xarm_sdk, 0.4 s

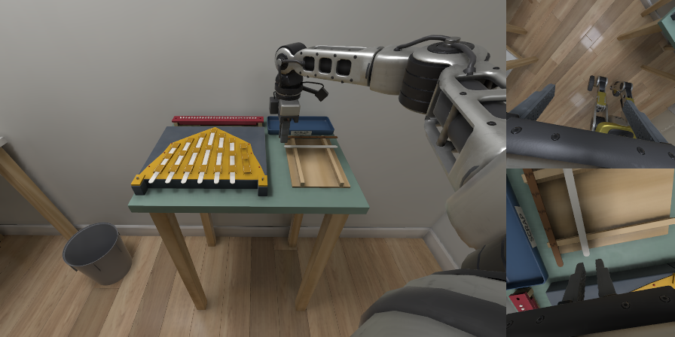R 537 -405 63, 0 0 -100, -87 49 0, 18. L 331 270 321, 0 0 -100, 0 -100 0, 110. Base. Head -31 41. Camera 112 -44 416, 64 -39 -66, -52 -85 0
right.set_servo_cartesian([536.6, -404.6, 62.5, 179.9, 0.1, -119.6])
right.set_gripper_position(138)
left.set_servo_cartesian([331.3, 270.1, 321.0, 180.0, 0.0, 0.0])
left.set_gripper_position(850)
base.move(0.0, 0.0, 0.0)
head.move(-31.2, 41.0)

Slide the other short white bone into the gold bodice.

right.set_servo_cartesian([535.8, -413.1, 48.6, 179.9, 0.3, -121.1])
left.set_servo_cartesian([331.6, 270.0, 320.9, 180.0, 0.0, 0.0])
head.move(-31.2, 41.1)
